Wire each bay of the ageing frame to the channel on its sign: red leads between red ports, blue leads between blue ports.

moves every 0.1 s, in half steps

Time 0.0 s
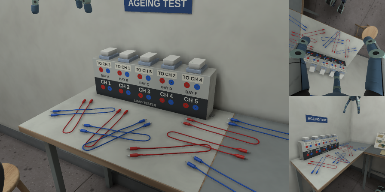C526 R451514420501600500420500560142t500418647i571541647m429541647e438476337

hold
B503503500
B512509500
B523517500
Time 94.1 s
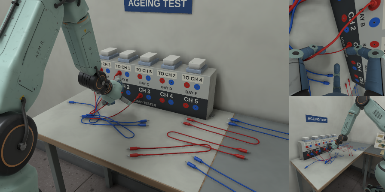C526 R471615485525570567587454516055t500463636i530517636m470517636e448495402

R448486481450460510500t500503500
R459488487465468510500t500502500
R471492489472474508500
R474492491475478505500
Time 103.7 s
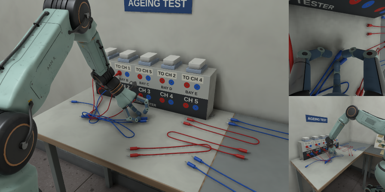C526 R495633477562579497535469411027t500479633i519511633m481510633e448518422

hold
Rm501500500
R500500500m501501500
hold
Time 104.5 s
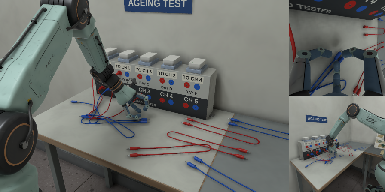C526 R496628477563578500536471411029t500477633i520511633m481511633e448515420

R503430490525482495500t500485508i517510512m482510512
R508426484539472496500t500482512i516509512m484509512
R512432482543470507500
R516444484543474517500
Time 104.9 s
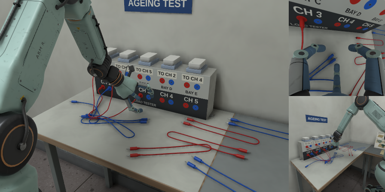C526 R497612474558574534553497415069t500458645i537521645m463521645e449498405

R518460491533478522500
R520472498524480528500
R532492506510480535500
R547512513494478542500
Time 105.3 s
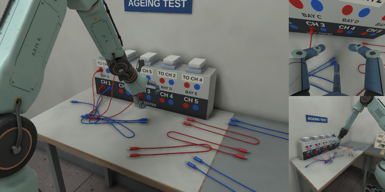C526 R502609475534579551563521425069t500457645i538521645m463521645e455491394

R544530519482478537500
R535542521477482528500
R524550518476488516500
R515550513481492507500
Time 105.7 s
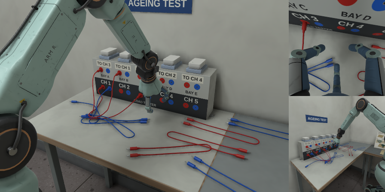C526 R509619478513591539567521429069t500457645i538521645m463521645e465500399

R506542508485496503500
R502524504
hold
hold
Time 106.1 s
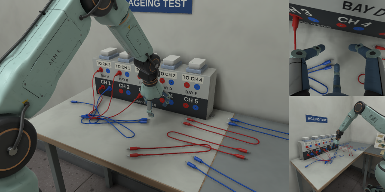C526 R510623479512593535568518429069t500457645i538521645m463521645e467505403

R500500500
R500510500
R498520499500498500500
R497524500
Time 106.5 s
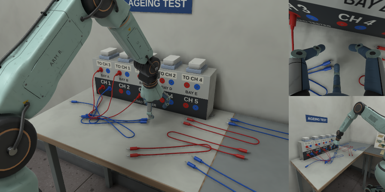C526 R509626479511593535568518429069t500457645i538521645m463521645e468506404

R499524502
R500520500
R500512500
R490504502
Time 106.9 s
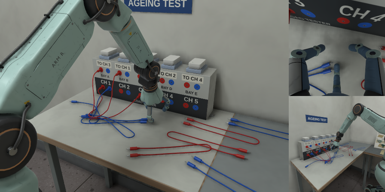C526 R509629479511593535568518429069t500457645i538521645m463521645e469509406

R482500506
R478500508
R480500509
R483500512
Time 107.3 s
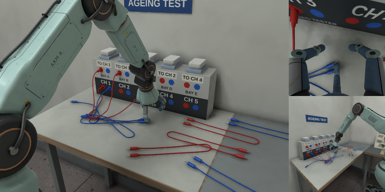C526 R505630480511593535568518429069t500457645i538521645m463522645e467508407

R484500513
R484500513
R484500513
R486500514
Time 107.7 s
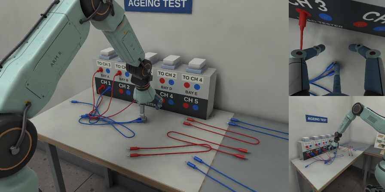C526 R501629483511593535568518429069t500457645i538521645m463522645e465508408

R489500514
R490500515
R490500518
R489500517m499499500
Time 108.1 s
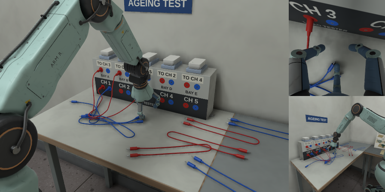C526 R499629487511593535568518429069t500457645i538521645m463522645e464510409

R491500514
R495490509m499500500
R497478503
R500470500
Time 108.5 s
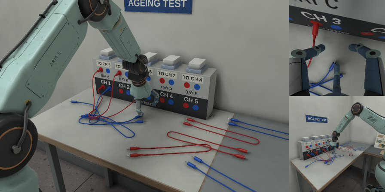C526 R498626488511593535568518429070t500457645i538521645m462521645e463509409

R500472500t500504496i494497493m506497493
R500476500t500509492i489494487m511494487
R500480500t500511488i490495488m510494488
R500482500t500511491i491495493m509495493
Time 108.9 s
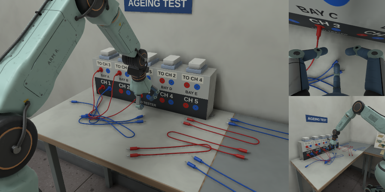C526 R498621488511593535568518429046t500468635i527515633m473515633e462506407

R500484500i491495498m509495498
R500490500i495497500m505498500
Rt500503500i496497500m504498500
Rt500505500i497498500m503498500
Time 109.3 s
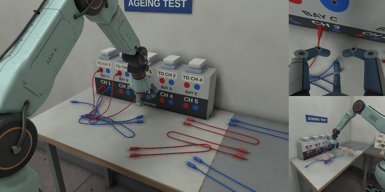C526 R498620488511593535568518429033t500473633i521512633m479512633e462505407

Rt500503500i499500500m500499500
Rt500505498i496498497m504498497
R498496493499500502500t500500499i499500500m501500500
R489484473492502504500t500504498i493496497m507496497
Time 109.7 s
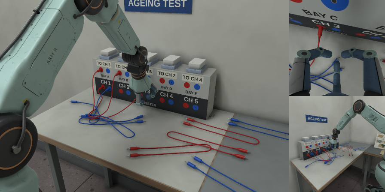C526 R498619487511593534568518429026t500478632i517510632m482510631e461505406

R481470448485506506500t500500501i501500501m499500501
R470456426476508506500t500503500i497498499m503498499
R466454415465510508500t500500502i503502502m497502502
R469462412451516503500t500500501
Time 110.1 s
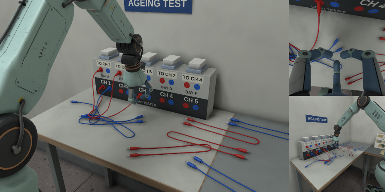C526 R491610470508599513562506422022t500480632i516509632m484509632e457496399

R476480423437522497500
R495520459433524486500
R512556495437524479500
R519572518451520478500
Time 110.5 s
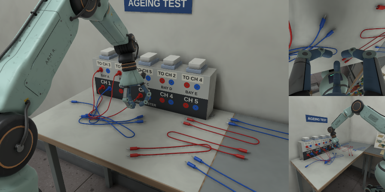C526 R490614462514595472548469418025t500479633i518510633m482511633e456507411

R518572525467516480500
R513560519483510486500
R507544511492504491500
R503522505
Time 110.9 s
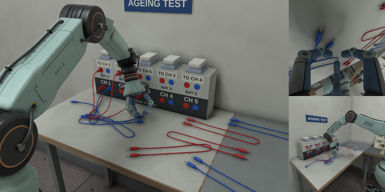C526 R494626465521587455537450421025t500479633i518511633m482511633e457525423

hold
R500500500
hold
R500504500
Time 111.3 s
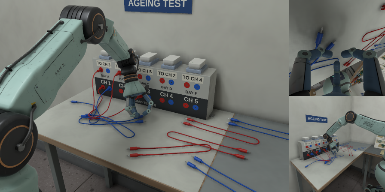C526 R494627465522587455537450421025t500479633i518511633m482511633e457526424

R500514500
R500522500499500502500
R499524502
R499522502
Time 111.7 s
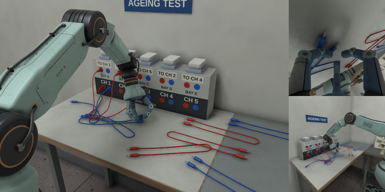C526 R493631466521587455537450422024t500481632i518511633m482511633e458529425

R498518499
R501516496t500497501
R503510487t500495502
R505508475t500494503
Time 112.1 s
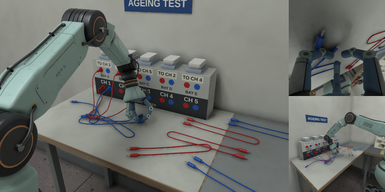C526 R493633464521587456538451421023t500483629i518511633m482511633e458528424

R504508470t500493505
R504506467t500491506
R504508467t500490507
R503510468t500489508
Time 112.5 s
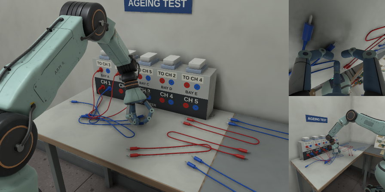C526 R494632458521587456537452421023t500482629i518511633m482511633e459523422

R502512478t500489509
R502508488t500489509
R502492491t500488509
R501478493
